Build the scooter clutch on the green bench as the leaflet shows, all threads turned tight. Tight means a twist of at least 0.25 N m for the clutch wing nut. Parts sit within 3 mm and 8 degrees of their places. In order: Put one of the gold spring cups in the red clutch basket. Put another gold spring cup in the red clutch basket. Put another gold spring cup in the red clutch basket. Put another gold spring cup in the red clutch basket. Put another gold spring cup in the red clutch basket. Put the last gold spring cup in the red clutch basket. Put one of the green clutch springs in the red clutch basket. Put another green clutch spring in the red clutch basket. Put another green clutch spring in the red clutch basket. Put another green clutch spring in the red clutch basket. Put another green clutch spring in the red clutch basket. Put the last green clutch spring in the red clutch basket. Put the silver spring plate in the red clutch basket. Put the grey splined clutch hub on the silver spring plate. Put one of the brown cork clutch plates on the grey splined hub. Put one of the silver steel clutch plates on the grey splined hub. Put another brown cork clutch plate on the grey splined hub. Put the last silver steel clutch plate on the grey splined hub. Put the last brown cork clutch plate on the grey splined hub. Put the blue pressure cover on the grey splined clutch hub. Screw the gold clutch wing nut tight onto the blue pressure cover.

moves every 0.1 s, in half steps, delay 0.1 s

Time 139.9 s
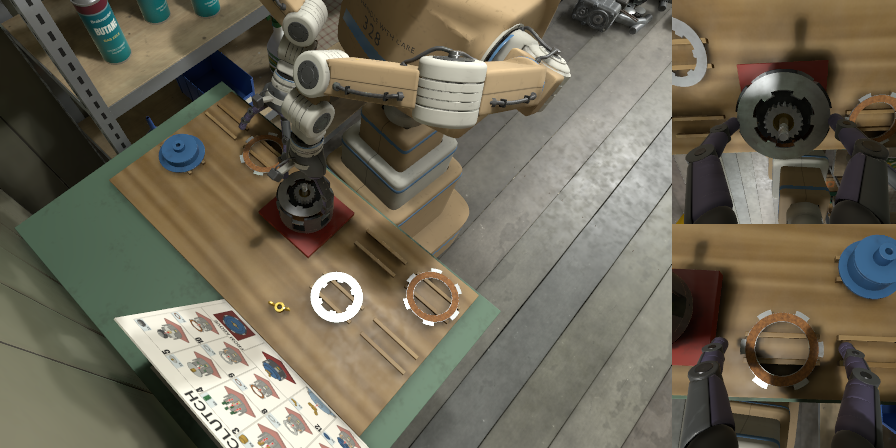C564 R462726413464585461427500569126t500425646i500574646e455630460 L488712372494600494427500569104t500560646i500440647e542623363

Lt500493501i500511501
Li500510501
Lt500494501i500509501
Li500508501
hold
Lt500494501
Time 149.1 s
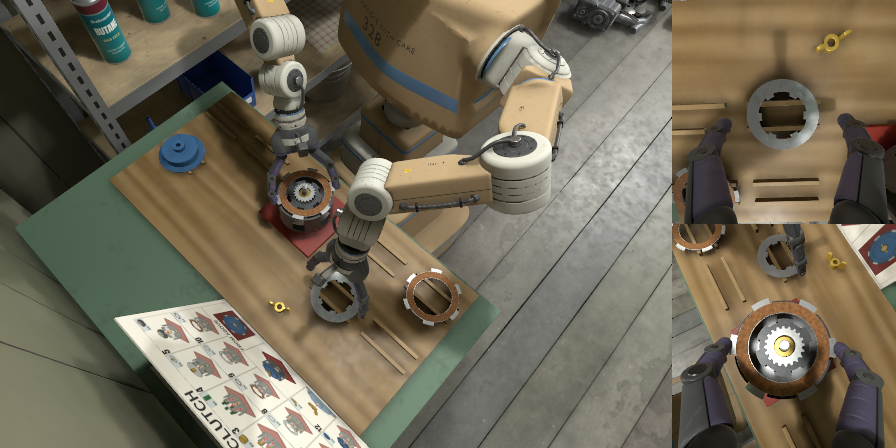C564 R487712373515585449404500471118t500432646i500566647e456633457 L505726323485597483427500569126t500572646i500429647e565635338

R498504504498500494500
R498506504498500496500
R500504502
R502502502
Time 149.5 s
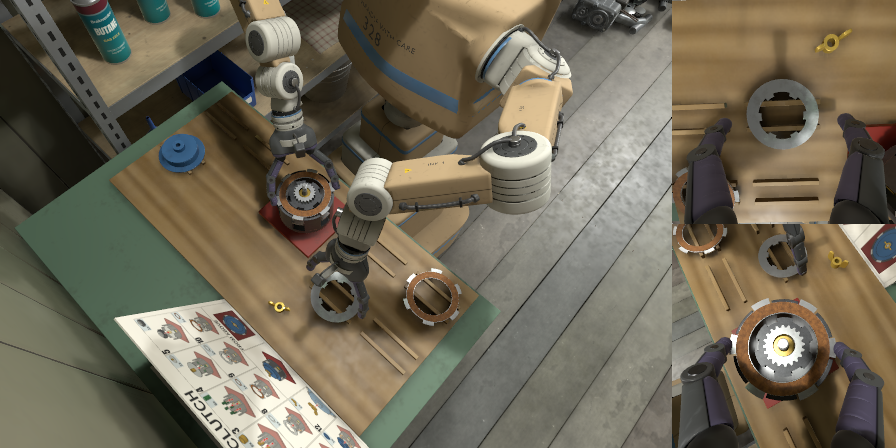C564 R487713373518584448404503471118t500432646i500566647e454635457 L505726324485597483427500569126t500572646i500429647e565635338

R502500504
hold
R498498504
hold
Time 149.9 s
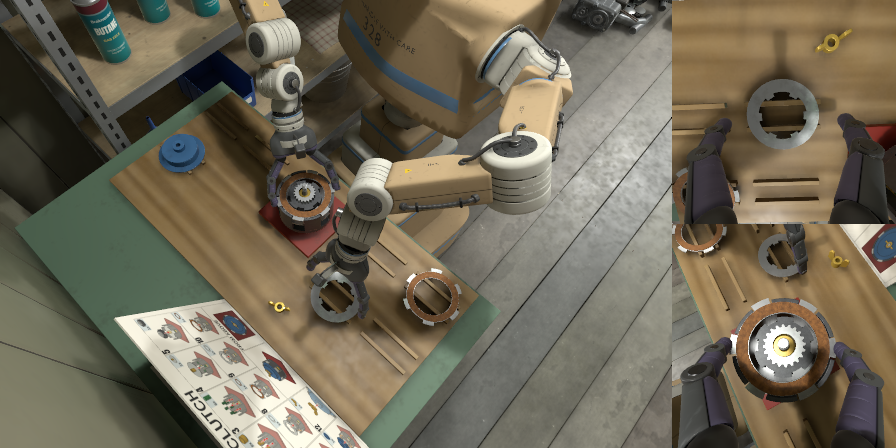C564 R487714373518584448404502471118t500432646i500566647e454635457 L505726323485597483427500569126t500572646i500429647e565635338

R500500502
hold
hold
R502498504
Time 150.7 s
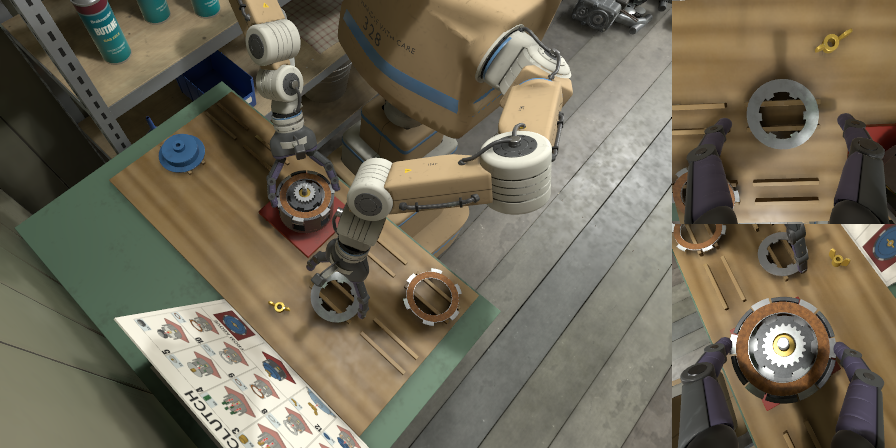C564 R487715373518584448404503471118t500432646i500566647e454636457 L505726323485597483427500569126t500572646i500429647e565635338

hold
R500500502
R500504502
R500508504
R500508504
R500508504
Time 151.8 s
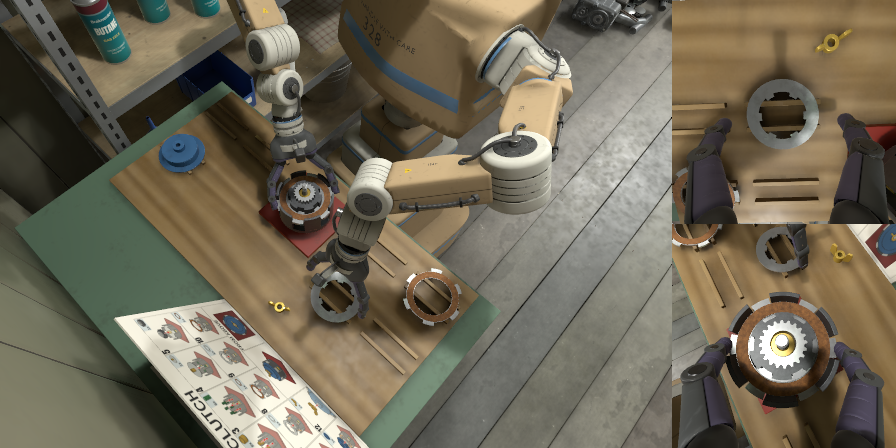C564 R487718373518584448404502471118t500432646i500566647e454638457 L505726323485597483427500569126t500572646i500429647e565635338

Rt500499500i500501500 L506532502t500493502i500509503
Rt500498500i500502500 L506538502t500498500i500502500
R502494502t500496500i500504500 L502536502t500496501i500506502
R502470502500500502500t500495500i500507500 L500522502t500503499i500496499
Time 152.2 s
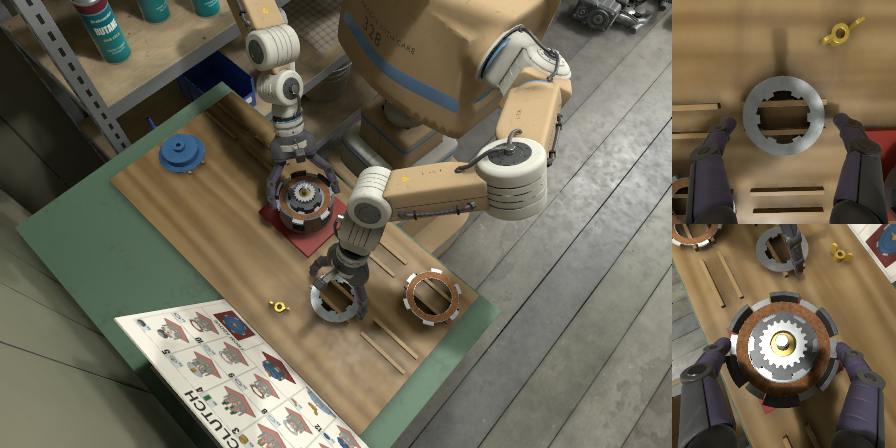C564 R487718373518584448404502471121t500430646i500568646e454638457 L505732323485597483427500569116t500567648i500435648e565639337

R498444504498504502500t500502501i500494501 Lt500498500i500502500
R486426512498512502500t500514500i500487501 L502500504t500495501i500508501
R472424522500522502500t500512500 Lt500490502i500515502
R458450528500530502500t500509499i500496500 Lt500490501i500515502
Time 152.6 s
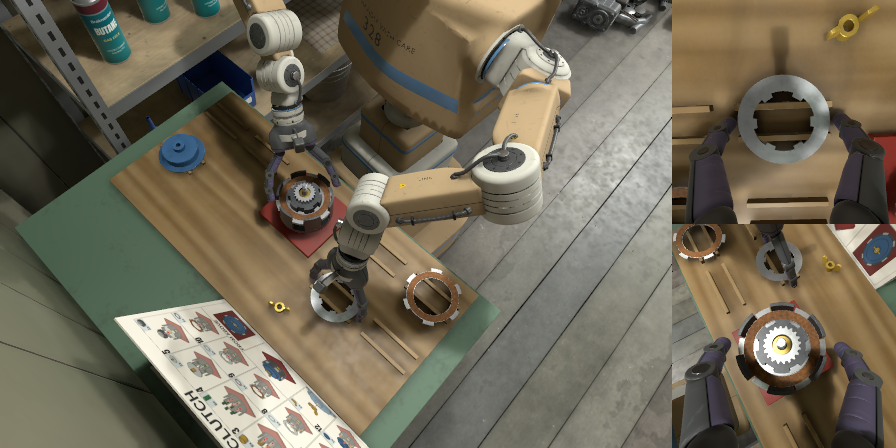C564 R486708373515583447403501475116t500432647i500565647e454631459 L505735323485597483427500569115t500566647i500435648e564641337

R448480532500536502500t500499500e492478524 L502500502t500491501i500514502
R442498534502538502500t500499501i500494501e490488520 Lt500492500i500512501
R442504534502538500500t500499500i500498500e490492518 Li500513501
R440504534500538500500i500499500 Lt500492501i500514501
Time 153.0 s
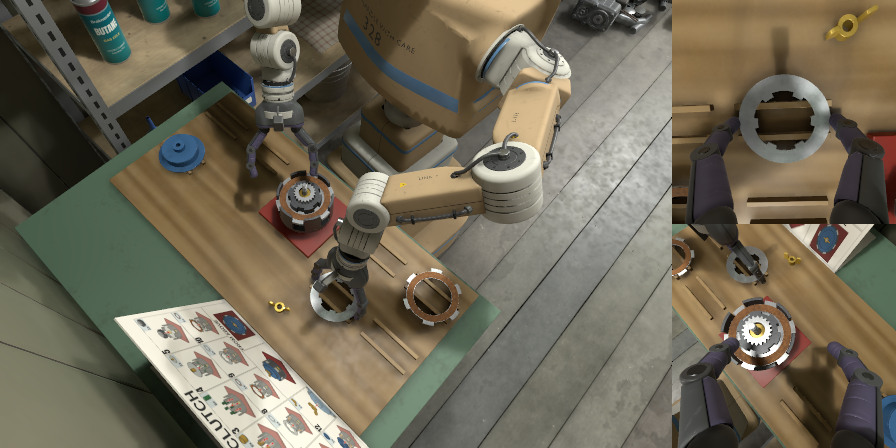C564 R475702379500584445400500499105t500438647i500559647e453625465 L505735323485597483427501569105t500561648i500440649e564641337

R442504534500538500500t500506500i500494500 Lt500491501
R444504532502538500500t500503499i500501499 Li500515501
R444504532502540500500t500504500i500496500 L500496502
R442504532500540502500t500499499i500503499 L500472504
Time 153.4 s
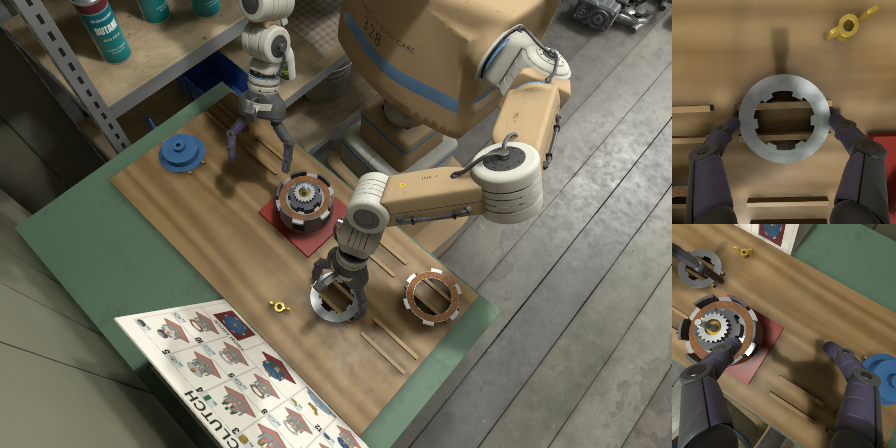C564 R462704386486584448404501527096t500442646i500555647e450624469 L505735323485597483427501569104t500561647i500440648e564641337

R440504534500538502500t500499500 L498442508t500490501i500516501
R444502534500538500500 L496412520
R442504534500538500500i500502500 L492396532
R442504532502538500500 L484402552
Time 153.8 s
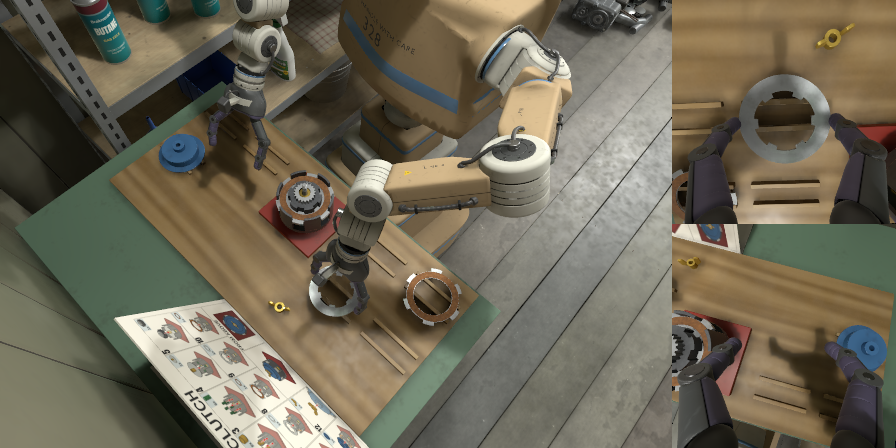C564 R449705393472584454415501553099t500442646i500557646e449624470 L505725325484597483427500569103t500561647i500441648e566635338

R442506532502538500500 L476416572
R444508532500538502500 L472432586
R444510532500538502500 L468446596
R448512530500538500500 L466458602e452460556
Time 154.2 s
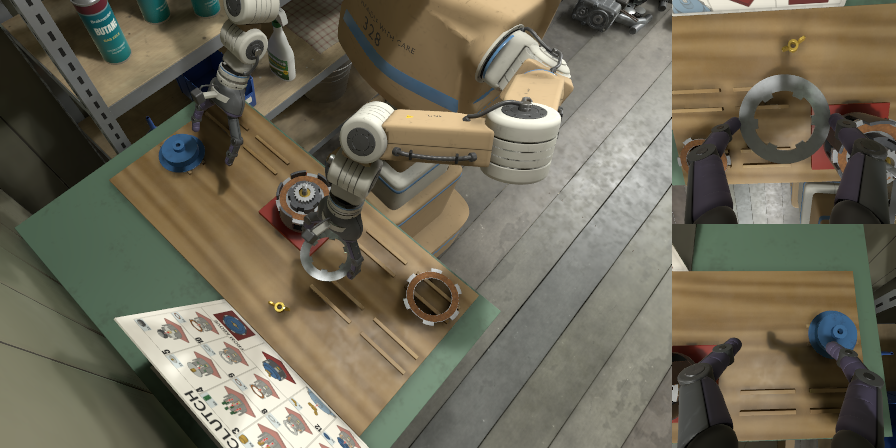C564 R436707399460584464434500575100t500441646i500558646e448626471 L500707338484597483427500569103t500561647i500441648e563624344

R446516528500540500500 L464466606e450458566
R448520528500538500500 L466478604e448476562
R452524526500538500500 L468494600502502500500e448494554
R450528526500538500500 L474520580
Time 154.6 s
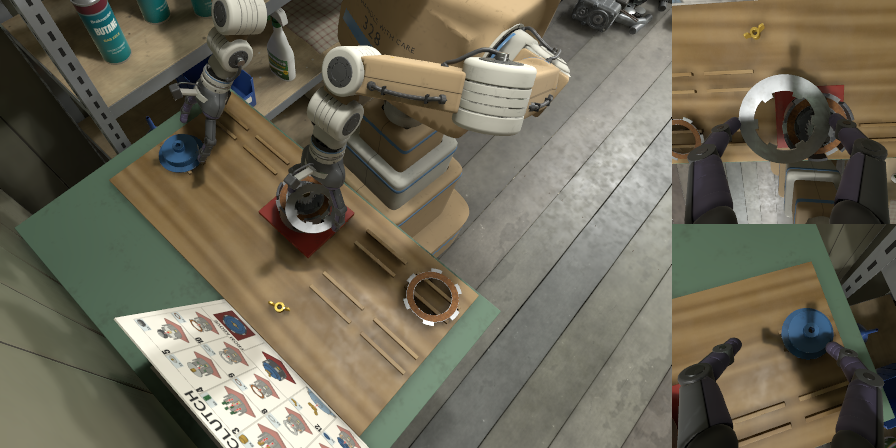C564 R424711405452585477457501590100t500441646i500558646e448629469 L492700360485597483427501569103t500561647i500441648e553617357

R454530524502536502500 L482544552
R464528518502530502500 L492552526
R476520512500522502500 L500546510
R488510510500514500500 L504526504
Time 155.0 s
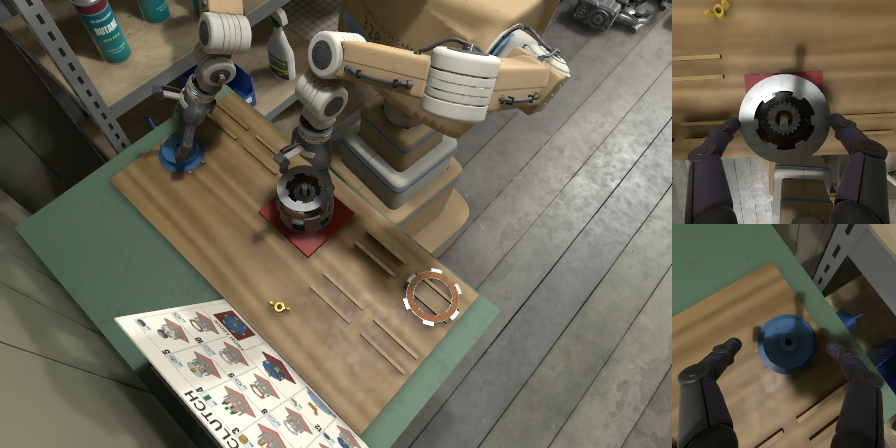C564 R414718410448585491482500598100t500441646i500558646e448635464 L488708372485597484428500569103t500561647i500441648e544621362

R496502506 L504508502
hold
L502498500
hold
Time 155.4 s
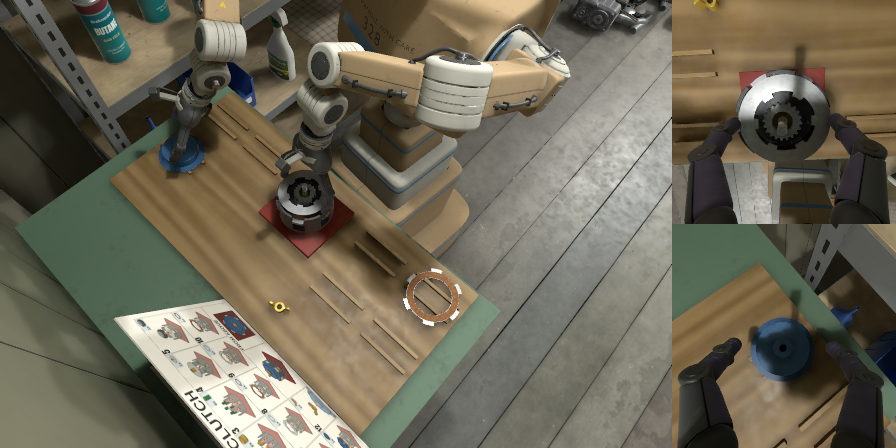C564 R412719412448585494488500599100t500441646i500558646e448637463 L488712373485597484428500569103t500561647i500441648e543623361

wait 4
R504496500 L504496500
hold
hold
R502498502
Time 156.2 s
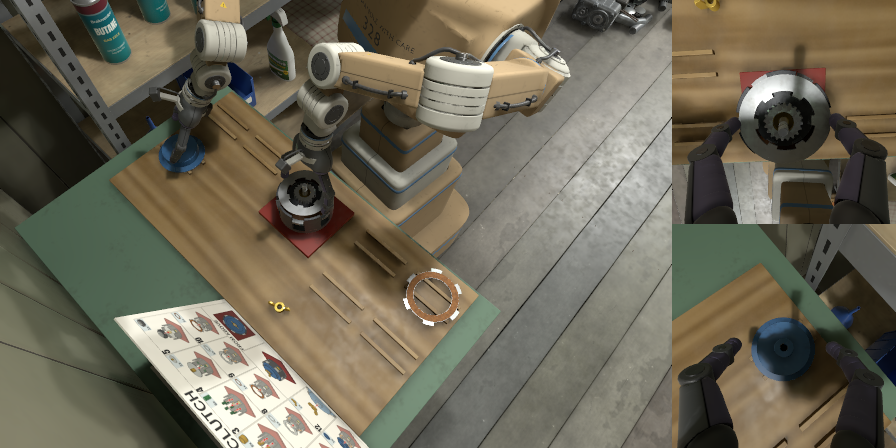C564 R412719411448585494488500599100t500441646i500558646e448637463 L488712372485597484428500569103t500561647i500441648e544623361

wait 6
L502498500
L504500500500504500500
L504504498500506500500
L502504498
L502504500
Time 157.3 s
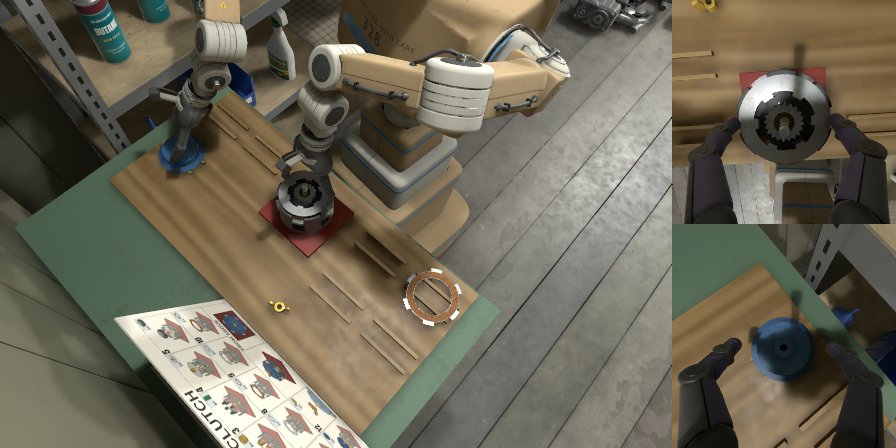C564 R412719411448585494488500599100t500441646i500558646e448637463 L488712372484597484429500571103t500561647i500441648e544623361

hold
L504500502
hold
L502498502
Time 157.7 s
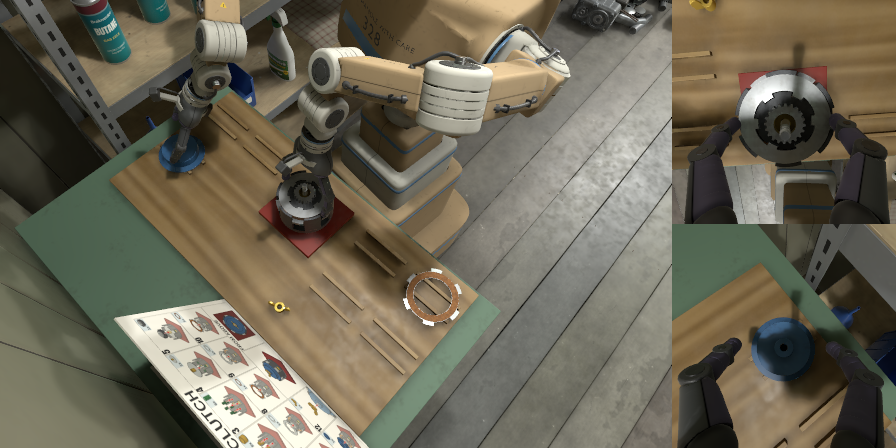C564 R412719411448585494488500599100t500441646i500558646e448637463 L488713372484598484430500571103t500561647i500441648e544624360

hold
L500498502
hold
L502500500
hold
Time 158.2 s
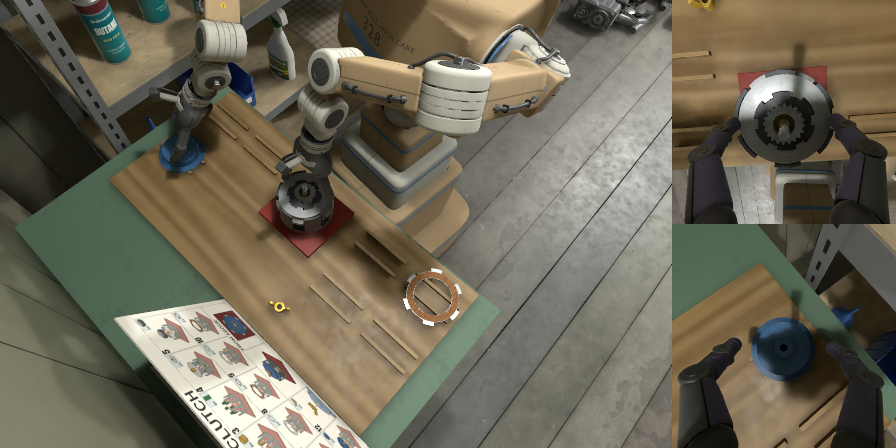C564 R412719411448585494488500599100t500441646i500558646e448637463 L488714372484598484430500571103t500561647i500441648e543624361

L504500500
L504500502
L502500502
L502500502
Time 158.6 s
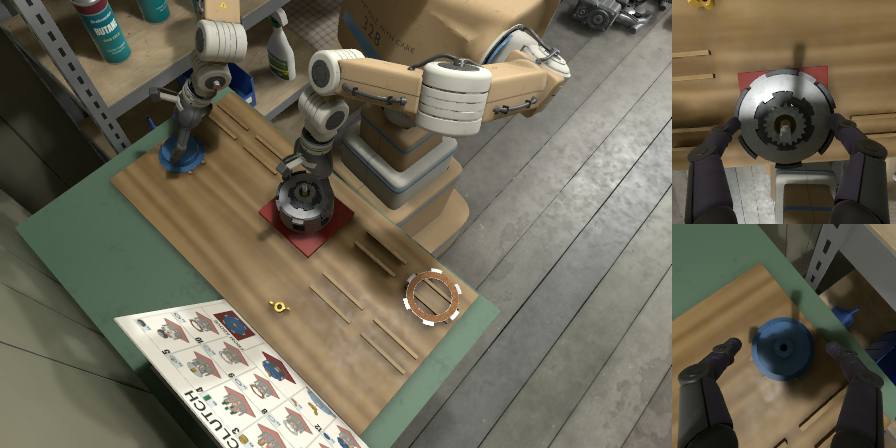C564 R412719411448585494488500599100t500441646i500558646e448637463 L488714372484598484430500571103t500561647i500441648e543624360

hold
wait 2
Lt500494501i500508501
Lt500499500i500501500
Lt500502500i500498500
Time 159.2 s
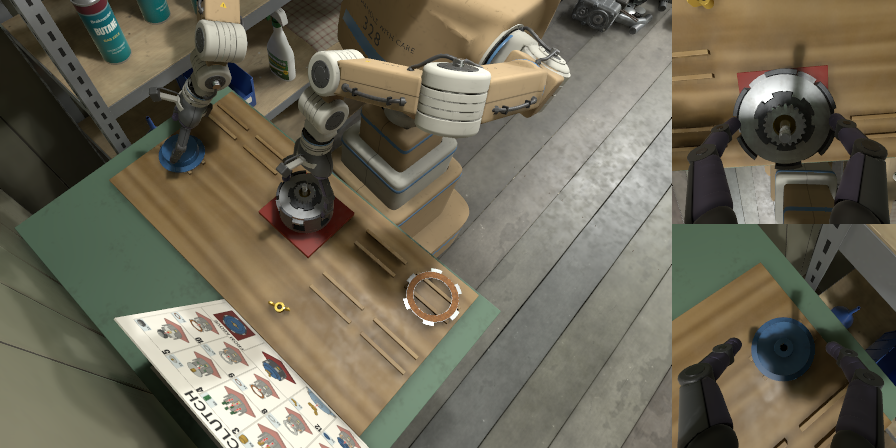C564 R412719411448585494488500599100t500441646i500558646e448637463 L488715372484598484430500571104t500561647i500440648e543625360

Lt500504500i500497500
hold
Lt500503500i500498500
Li500498500
Lt500501499i500498499
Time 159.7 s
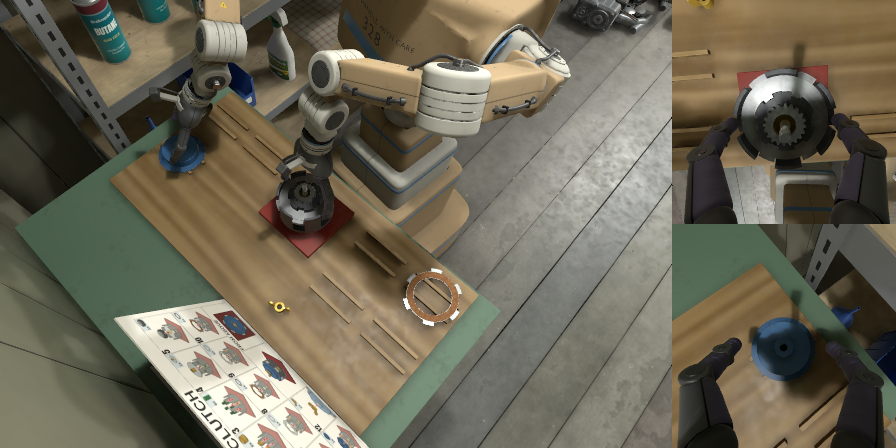C564 R412719411448585494488500599100t500441646i500558646e448637463 L488715372484598484430500571113t500566647i500437648e543624360

L502486502i500498499
L504462504
L514438500t500508500i500491500
L528418494i500491500
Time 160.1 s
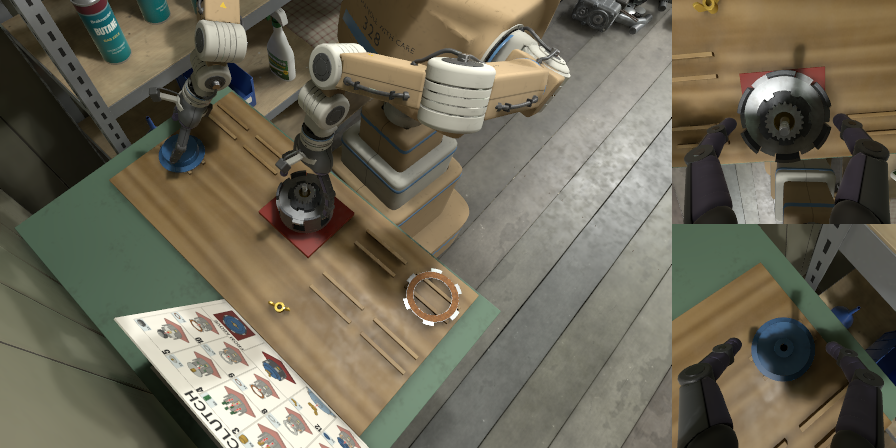C564 R412719411448585494488500599100t500441646i500558646e448637463 L488710372484597484430500571116t500567646i500434647e544623361

L546428480498500500500
L568468460498498500500
L582500446
L588514440500498500500
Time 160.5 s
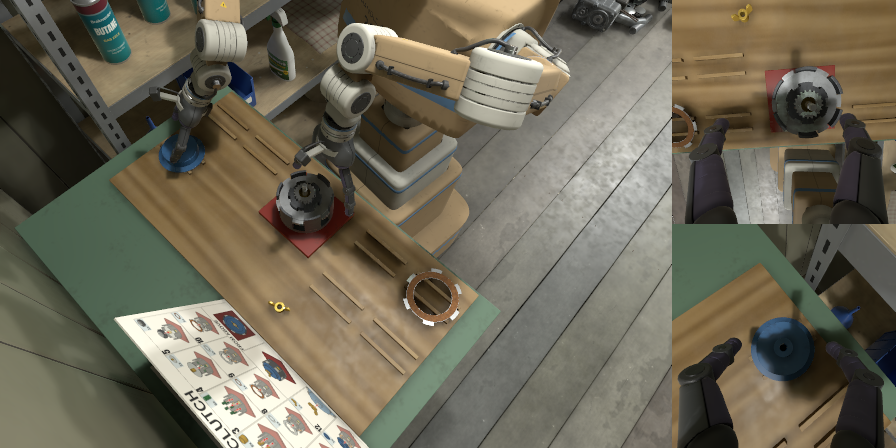C564 R412719412448585494488500599100t500441646i500558646e448637463 L499699366483597483429500571126t500575646i500426647e555615356

L590518440498500500500e582510446
L588518442498500500500
L588516444498498500500
L586516444498498500500
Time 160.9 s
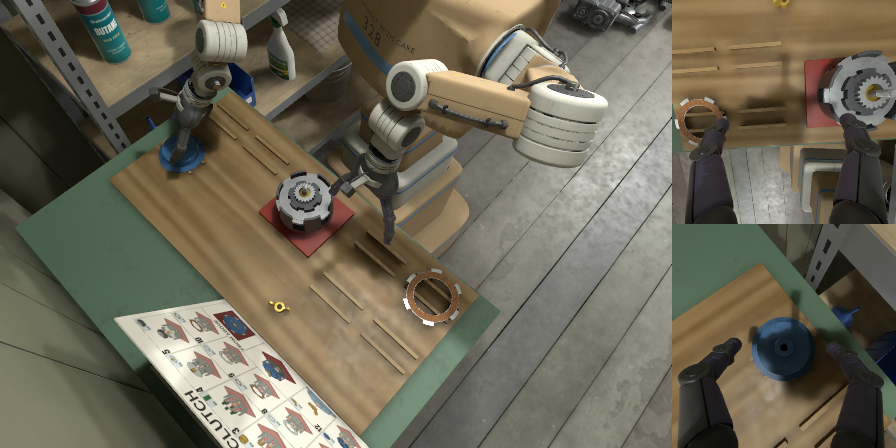C564 R412719411448585494488500599100t500441646i500558646e448637463 L518703353482597483429500571126t500574646i500426647e574617344

L584518444
L584522442498500500500
L584528442e594546480
L580536444498498500500e588552486
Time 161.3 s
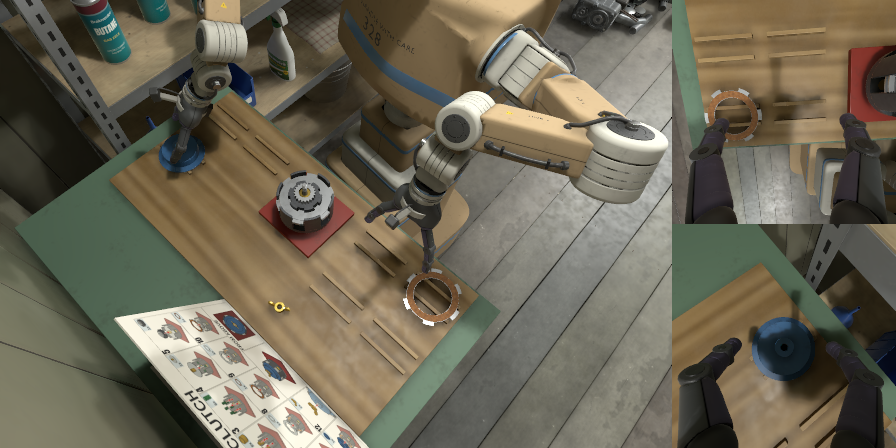C564 R412719411448585494488500599100t500441646i500558646e448637463 L536708340482597482429500570126t500574646i500426647e594625337

L574546446e582562488
L566556446498498500500e570564494
L556556452
L540546466496500500500
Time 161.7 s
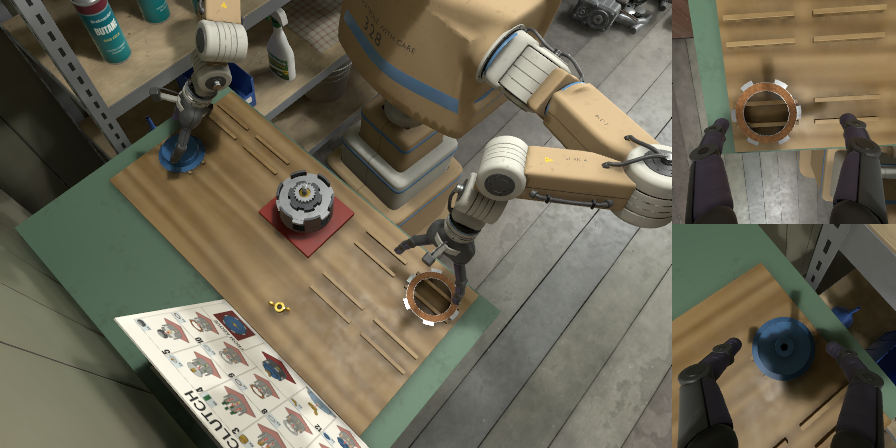C564 R412719411448585494488500599100t500441646i500558646e448637463 L552720328481596482428499570126t500574646i500426647e613638335

L526530480
L512514490
hold
hold
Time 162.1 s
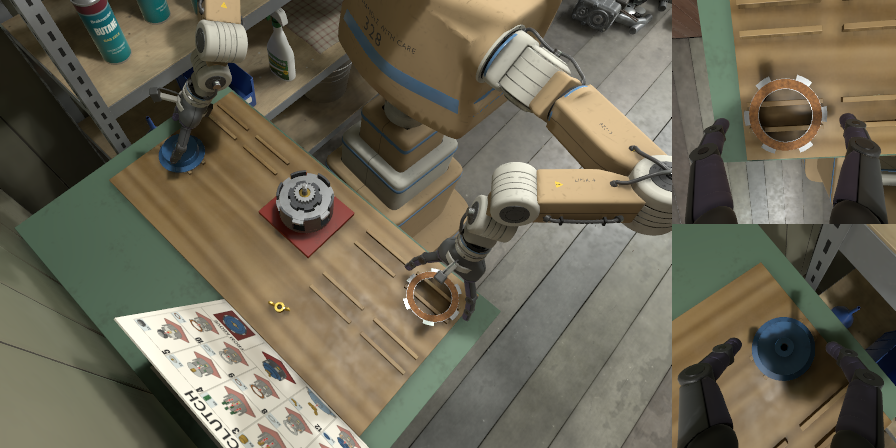C564 R412719411448585494488500599100t500441646i500558646e448637463 L556726324481596480428500570126t500574646i500426647e620645335

hold
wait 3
L498496504
hold
hold
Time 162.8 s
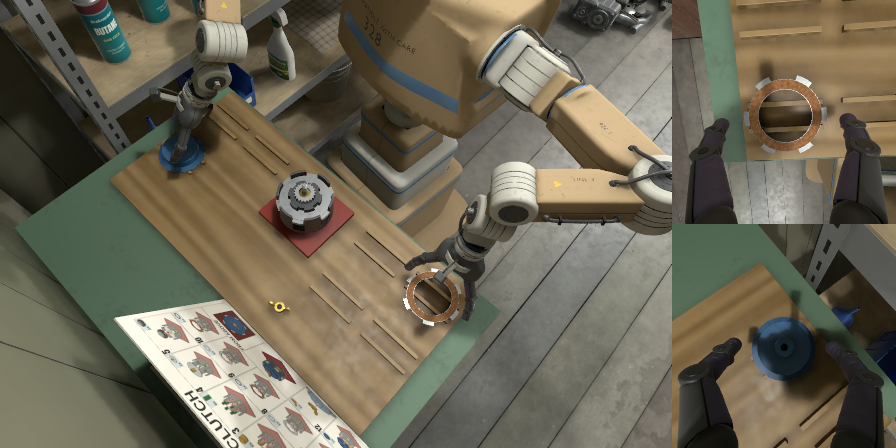C564 R412719411448585494488500599100t500441646i500558646e448637463 L556726324481596480428501570126t500574646i500426647e620645335

L500496504
hold
L500498502
L500512502500498502500
L500530504
L500540504500498500500
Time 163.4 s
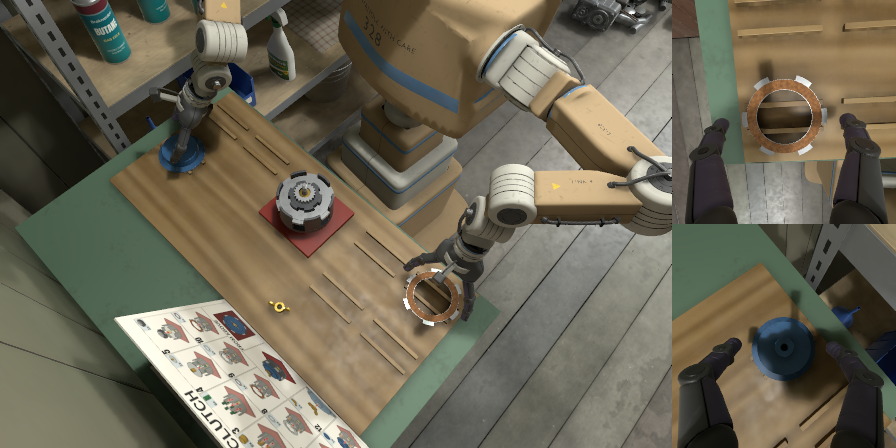C564 R412719411448585494488500599100t500441646i500558646e448637463 L556728324481596480428500569126t500574646i500426647e620646335

L500538504e490524492
L500522502e494526494
L500508502
hold
